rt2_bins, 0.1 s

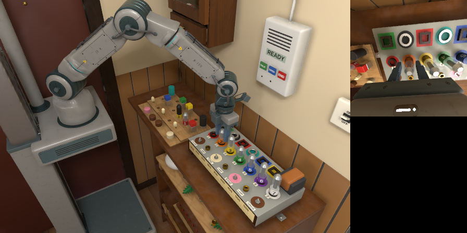R 517 -361 104, 0 0 -100, 1 -100 0, 38. Base. Camera 39 -954 776, 34 71 -61, 88 -46 -5

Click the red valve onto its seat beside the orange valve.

0 128 128 148 128 128 128 166 128 128 128
